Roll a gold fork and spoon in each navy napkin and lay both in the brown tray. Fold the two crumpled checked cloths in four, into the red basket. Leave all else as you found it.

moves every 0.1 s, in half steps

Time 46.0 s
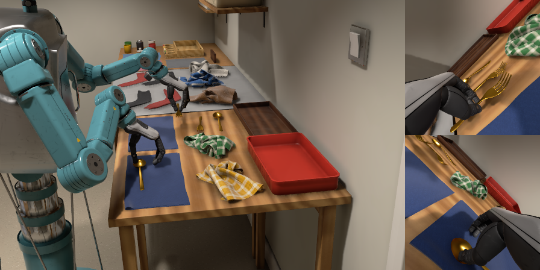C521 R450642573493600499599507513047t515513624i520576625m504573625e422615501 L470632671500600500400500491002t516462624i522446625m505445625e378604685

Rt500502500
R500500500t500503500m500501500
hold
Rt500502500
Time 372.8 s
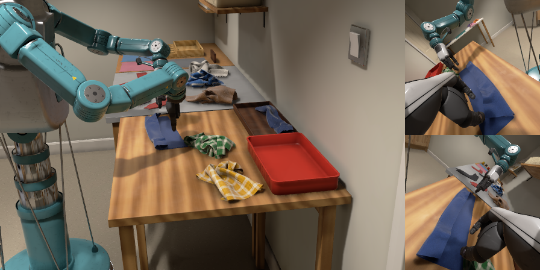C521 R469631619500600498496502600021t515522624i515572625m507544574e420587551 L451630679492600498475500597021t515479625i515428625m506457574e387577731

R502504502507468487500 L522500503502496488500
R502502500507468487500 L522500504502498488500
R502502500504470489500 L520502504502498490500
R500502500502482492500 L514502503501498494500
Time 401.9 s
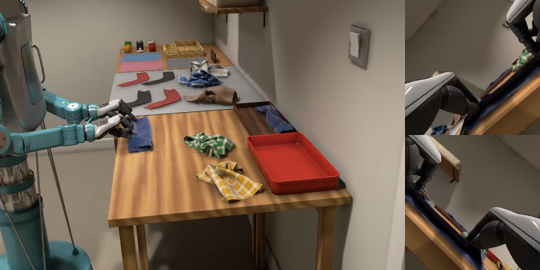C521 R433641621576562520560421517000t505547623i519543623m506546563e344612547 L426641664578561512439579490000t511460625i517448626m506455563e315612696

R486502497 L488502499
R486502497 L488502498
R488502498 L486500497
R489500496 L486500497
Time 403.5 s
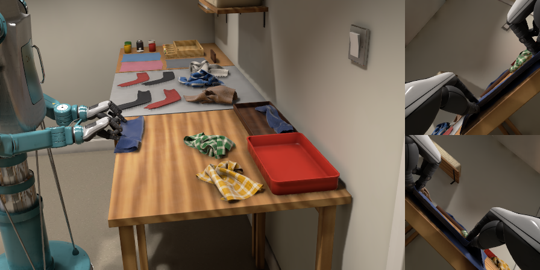C521 R424642619576562520559421517000t505547623i519543623m506546563e338611544 L416641663578561512439579490000t511460625i517448626m506455563e308611697

L500500500
R500500500
R502498500 L504498501
R504496501 L508496502
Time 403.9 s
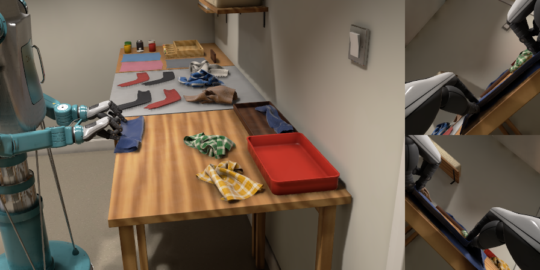C521 R424641619576562520560421517000t505547623i519543623m506546563e338611544 L417641663578561512439579490000t511460625i517448626m506455563e308611697

R506496501 L511494504
R506496501 L513494505
R508494502 L512494502
R508494500 L512494502
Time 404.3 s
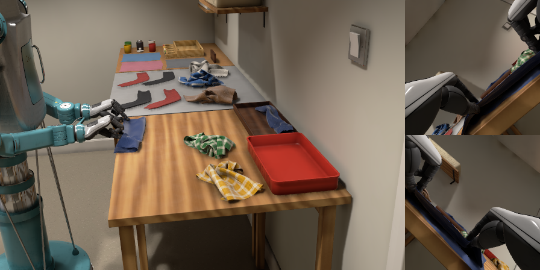C521 R426640619576562520560421517000t505547623i519543623m506546563e339611544 L419640663578561512439579490000t511460625i517448626m506455563e309611697

R506494499 L512494502
R506494501 L514494503
R508496502 L514496503
R508498502 L514498503
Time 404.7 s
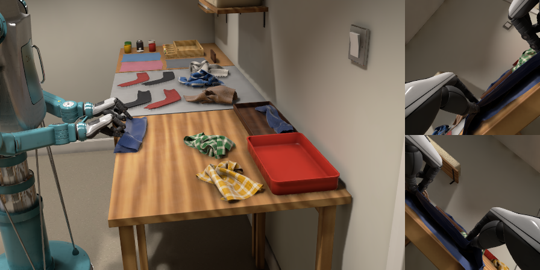C521 R427639620576562520560421517000t505547623i519543623m506546563e339611545 L422639664578561512439579490000t511460625i517448626m506455563e311612696

R508498500 L514500503
R508498500 L514500503
R508500500 L514500503
R508500502 L516498503
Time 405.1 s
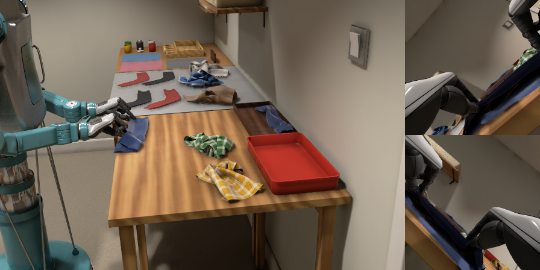C521 R429639620576562520559421517000t505547623i519543623m506546563e340611545 L425639664578561512439579490000t511460625i517448626m506455563e313612696

R510500502 L516498503
R510500500 L514500503
R508500500 L514502503
R508498502 L514500503
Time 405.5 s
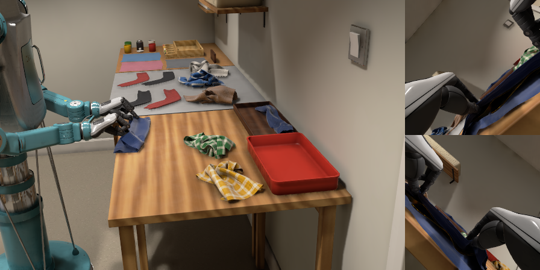C521 R431639620576562520560421517000t505547623i519543623m506546563e342611546 L429639665578561512439579490000t511460625i517448626m506455563e316612695

R508498502 L514498503
R508500502 L514500503
R508500502 L514500503
R508500502 L514500503
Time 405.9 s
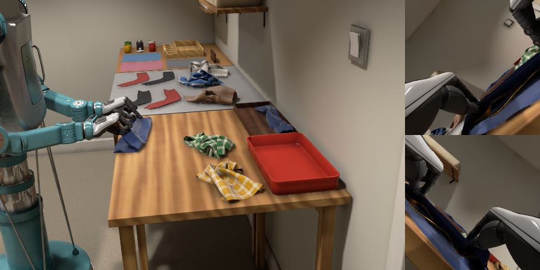C521 R433639621576562520560421516000t505547623i519543623m506546563e343612547 L431639665578561512439579490000t511460625i517448626m506455563e318612695

R508500502 L516498503
R508500500 L516498503
R508500500 L512500502
hold
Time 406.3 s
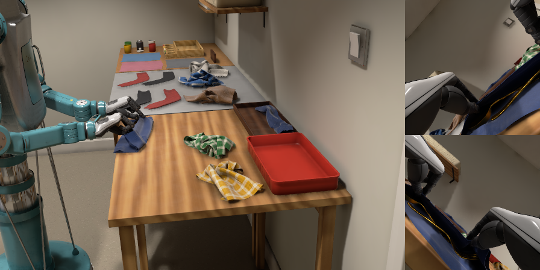C521 R434639621576562520560421517000t505547623i519543623m506546563e344612547 L434638666578561512439579490000t511460625i517448626m506455563e321613694

hold
hold
R500496500t511511497i501493496m500499500 L500498502t505482494i502516493m500500501
R500494500t510499500i499504500m500500502 L500496502t504494497i500505497m500501505
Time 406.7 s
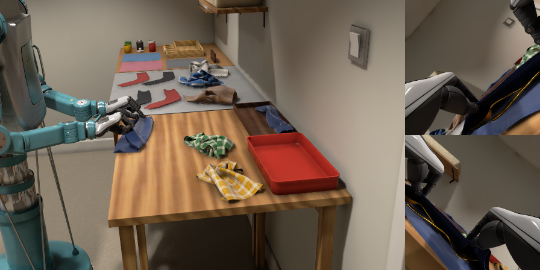C521 R434638621576562520559421517000t504547622i518542623m506546563e344612548 L434638666578561512439579490000t512460625i519448626m506455563e321613694

R500494498t507487501i497519503m500499505 L500496502t503507499i497489501m500501506
R500496498t510485502i497523504m500498507 L502496500t502512499i497486500m500502508
R500496500t512479503i496527504m500499506 L502496500t503513499i497486499m500500507
R500494502t511483501i497519501m500500504 L500494498t501509500i499493499m500500502
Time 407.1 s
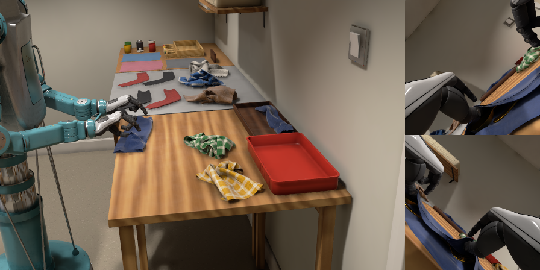C521 R434637621576562520560421517009t514531624i515565625m506544570e344612547 L435637666578561512439579490009t515470624i515435625m506457572e321613694

R502492502t503493500i499505500m500500502 L500494498t500503500m500500502
R502494500t500499500i500499500m500500502 Lm500500502
hold
Rt499502500i501497500m500500502 L500498500
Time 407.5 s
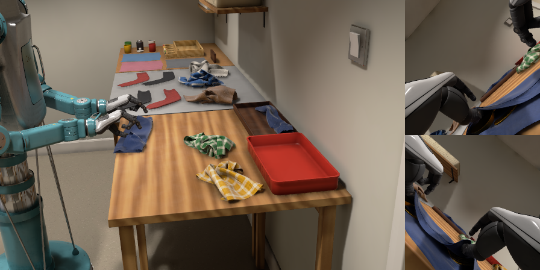C521 R435636621576562520560421517014t516527624i515567625m507544572e344612547 L435637666578561512439579490011t515472624i515434625m506457574e321613694

Ri500498500
L500500500
Rm500499501
hold
R498500500 L498500500
R490500498 L492500498
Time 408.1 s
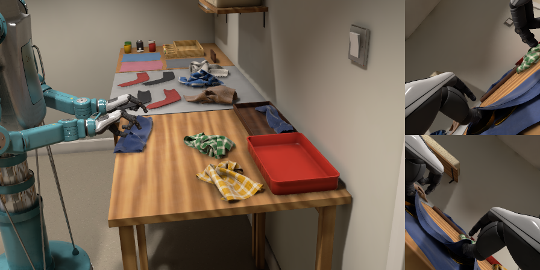C521 R434636621576562520560421517011t515528624i515565625m507543574e343612547 L434636666578561512439579490011t515472624i515434625m506457574e320613694

R483500494 L484500497
R479500494 L478500497
R479500494 L478500497
R481500494 L478500497
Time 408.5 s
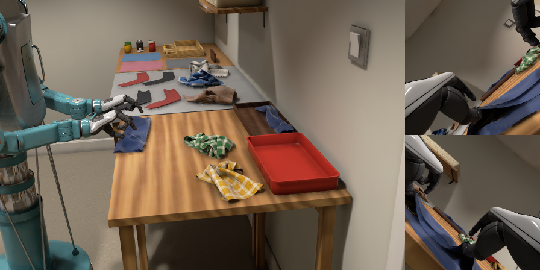C521 R430636620576562520560421517011t515528624i515565625m507543574e341611545 L430636665578562512439579490011t515472624i515434625m506457574e317612695

R481502494 L478500495
R479502494 L478500495
R479500494 L480500498
R481500494 L480500498
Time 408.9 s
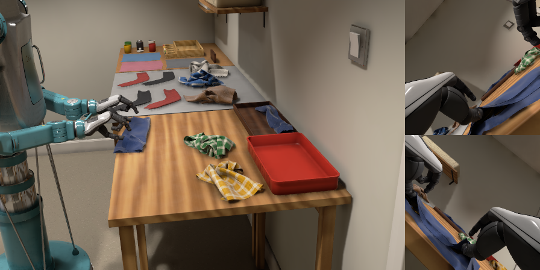C521 R426637618576562520560421517011t515528624i515565625m507543574e338610543 L425636664578562512439579490011t515472624i515434625m506457574e313612696

R480500496 L480500496
R480500496 L478500495
R481502494 L480500498
R489502496 L488500498
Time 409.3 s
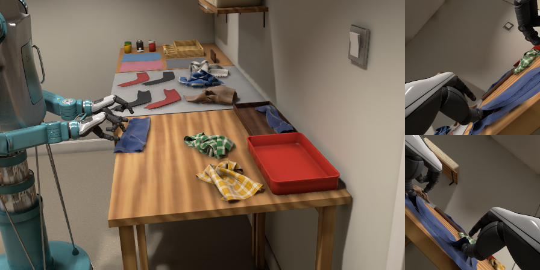C521 R421637617576562520560421517011t515528624i515565625m507543574e335610541 L421636664578561512439579490011t515472624i515434625m506457574e310611696

R496500497
hold
R500500500
Rt500497500i500504500 Lt500504500i500497500
R504502499t500491500i500509500 L506502501500500502500t500509500i500492500
R507504495500502502500 L510504502499500504500i500492500
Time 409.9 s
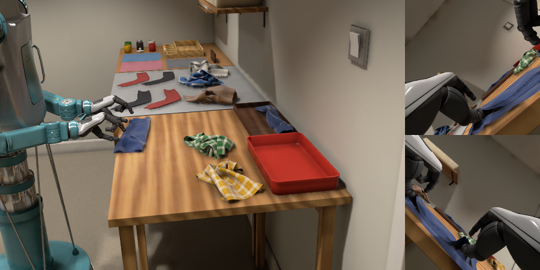C521 R422637617576562520560421517016t515525624i515569625m507543574e335609541 L421637664578562512439579490016t515475624i515431625m506457574e310611696

R509504494499502504500 L512506501499500504500
R509504496 L512506501499500504500
R509504498502500502500 L512504502
R509504498 L512502502502500502500
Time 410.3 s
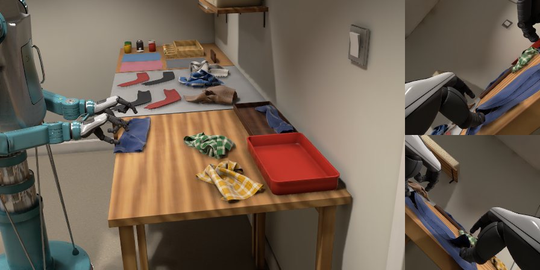C521 R424638616575563520561423516024t515519624i515574625m507543574e336610541 L424638664576564512437577490024t515480624i515426625m506457574e312612695

R510504500500500502500 L510504502
R510504502 L510504502
R510504502 L511504504
R510504502 L512502502
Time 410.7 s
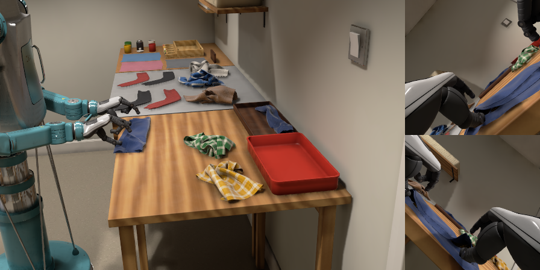C521 R426639616574564520562423516025t515519624i515574625m507543574e337610542 L426639664575564512436576490024t515481624i515426625m506457574e314612695

L508502502
R502500500
hold
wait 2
R500502500 L500502500
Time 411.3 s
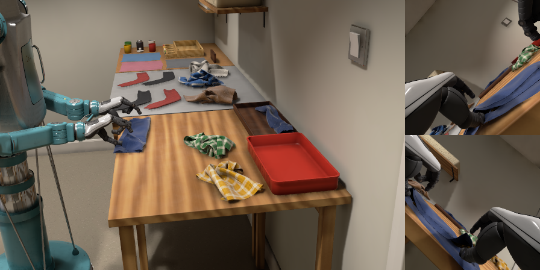C521 R426639616574564520562423516025t515519624i515574625m507543574e338610542 L427639665575564512436576490024t515481624i515426625m506457574e314612695

R500504500 L500506500
L500506500
R500502500 L500506500
R500502500 L500506500
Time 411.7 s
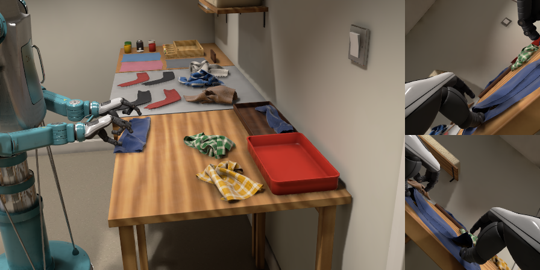C521 R426640616574564520562423516025t515519624i515574625m507543574e338610542 L427640665576564512436577490023t515480624i515426625m506457574e315612695

L500506500
hold
Lt501503501
Lt501504501
Rt499499501 Lt501505501
hold
Lt500506500
hold
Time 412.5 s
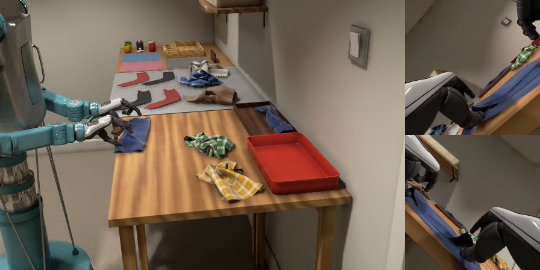C521 R426640616574564520562423516024t515520625i515574625m507543574e338610542 L427640665576564512436577490022t515478624i515426625m506457574e315612695

R500502500 L498504500t500507500
R498502498 L494504499t500507501
Rt500498500 L488504498t500508501
R498502500t500497500 L488506498
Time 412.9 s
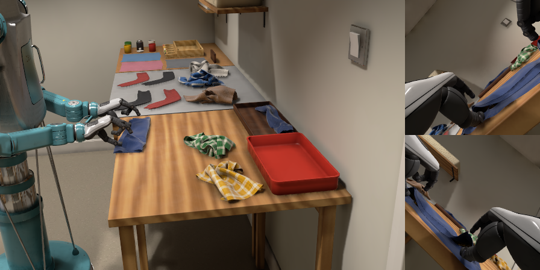C521 R426640616574564520562423516023t515521625i515574625m507543574e338610542 L426640664576564512437577490022t515478624i515426625m506457574e314612695

R496502499 L488506498
R496502499 L488504498t500509501
R496502499t500496500 L486504497t500510501
R496502499t500495500 L488506498t500510501
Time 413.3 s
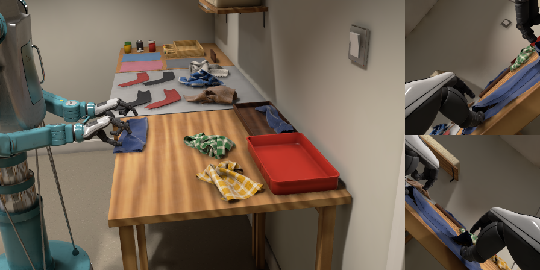C521 R425640616574564519562423516022t515521624i515574625m507543574e337610542 L424640664576564512437577490023t515479624i515426625m506457574e312612695

R496502499 L488506499t500510501
R496502499 L486506499t500511501
R496502499t500494500 L486506497
R496502499 L488506498
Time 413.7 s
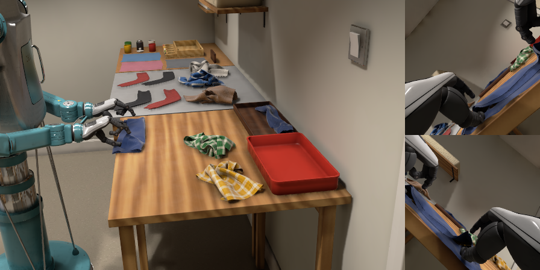C521 R424640616574564519562423516023t515520624i515574625m507543574e337610542 L421640664576564512437577490023t516479624i515426625m506457574e310612695

R496502499 L488506498t500512501
R496504499t499494501 L486506497t499512501
R496504499 L486506499
R496502499 L486508499
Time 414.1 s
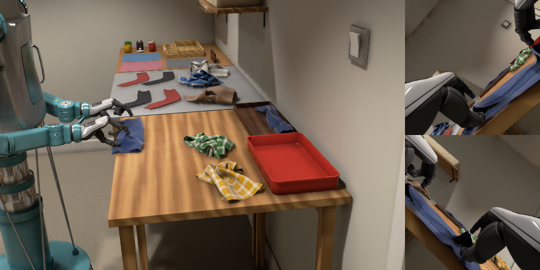C521 R424640615574564519562423516023t515520624i515574625m507543574e336610541 L419640663576564512437577490023t516480625i515426625m506457574e309611696

R496502499t499493501 L488506498t499512500
R496504497 L488506498
R496504497 L488506498t499513500
R496504499 L486506497
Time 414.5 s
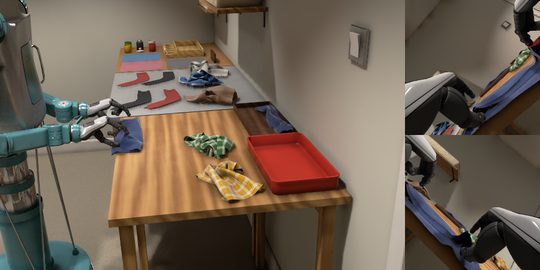C521 R423640615574564519562423516023t515521624i515574625m507543574e336609541 L417640663576564512437577490024t515481624i515426625m506457574e307611696

R496502499t499492501 L488506498
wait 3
Rt500492500
hold
L496508501
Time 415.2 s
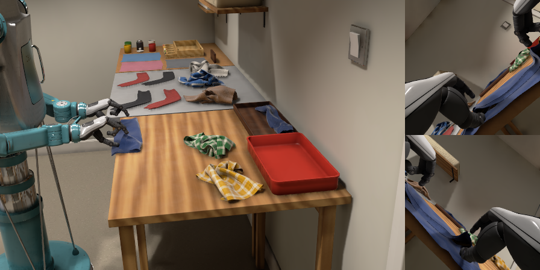C521 R423640615574564519562423516024t515520624i515574625m507543574e335609540 L416640663576564512437577490025t515481624i515426625m506457574e306611696

L494508501
L492508498t499512501
R500504502 L492508498
hold
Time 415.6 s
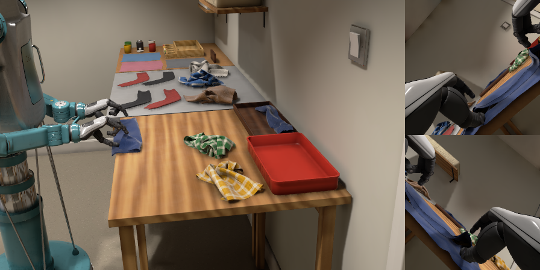C521 R423640615574564519562423516024t515520624i515574625m507543574e335609540 L414640662576564512437577490024t515480625i515426625m506457574e305610696

hold
Rt500492500
hold
R498498500 L498502502
R496490499t500492501 L496496501
R490488498 L490492500500500500500
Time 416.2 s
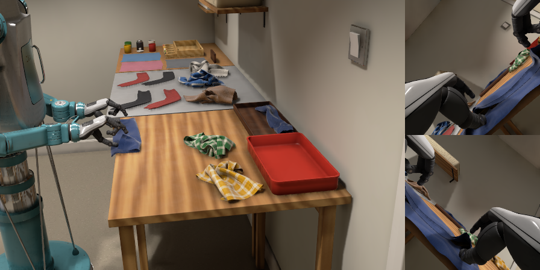C521 R422639615574564519562423516027t515517624i515574625m507543574e335609540 L414639662576564512436577490028t515484625i515426625m506457574e304610696

R484492497500502498500 L488492498t500499499
R481496494500504498500t500502500 L484496497500500498500t501491499
R479500494500504498500t500506500 L480498496500502498500t501490499
R477500493500504498500t500507500 L478500495500502498500
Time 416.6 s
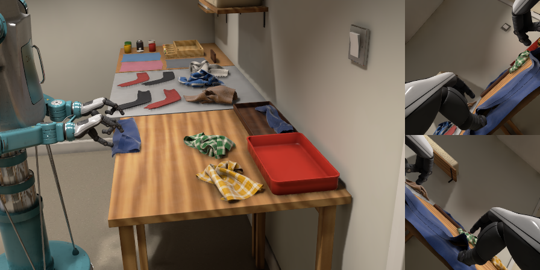C521 R418638613575563518562423515030t515514625i515574625m507543574e332608539 L411638662576564512437577490028t515484624i515426625m506457574e302609697

R477502493500504498500 L480502498500502498500t500496500
R479500494500504498500 L480502498498502498500
R479502494500506498500 L480502498500502498500
R483500494 L484502497500500498500
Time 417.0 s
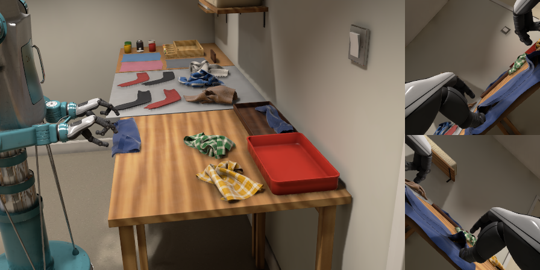C521 R414638612577562516561422512025t515519625i515574625m507543574e329607539 L406638661577563511438578491025t515481624i515426625m506457574e299608699

hold
hold
hold
hold
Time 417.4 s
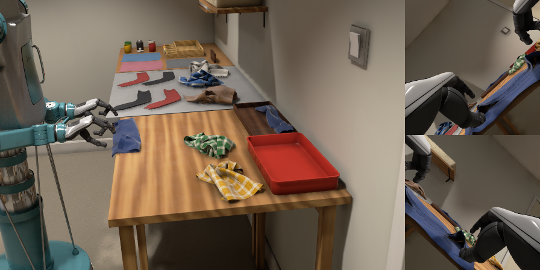C521 R413638611577562515561422512025t515519625i515574625m507543574e328607538 L405639661578562511439578491024t515481624i515426625m506457574e299608699

R498510498500500498500t500504499i500497500 L500506502t500498500i500502500
R496518497t500506499i500495500 L498514502t500492500i500508500
R497520495i500495500 L498518502t500499500i500501500
R499520496t500504500i500495500 L498516500t500494499i500506499m500500499
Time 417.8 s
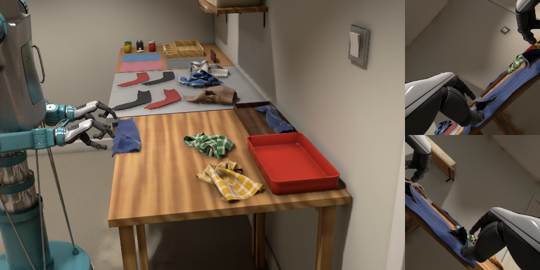C521 R412641611578561515560421512018t515524624i515570625m507543574e329607538 L405641661578562511439578491019t515477624i515430625m506457574e299608699

R497520495t500503500i500495500 L498518500500502498500t500497500i500503500m500499500
R496520497t500503500i500495500 L498518500t500496500
R496518497t500503500 L500518502t500497501i500503501m500500501
R496518497t500501500i500499500 L500514502t500499500i500501500
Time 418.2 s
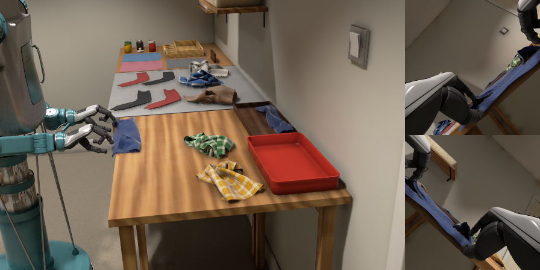C521 R411645610578561515560421512013t515527624i515565626m507543574e330608539 L405645661578561510439579492014t515473624i515433625m506456574e301609699

R498512498t500504500i500495499m500500499 L498508500t500493498i501507498m500500499
Rt500501500i500499500m499500500 L498504500t500498500i500502500m499500500
Rt500503499i500496499 L500502500t500495499i500505499m500500499
Rt500501500i500502500m500500501 Lt501491498i501508498m500500497
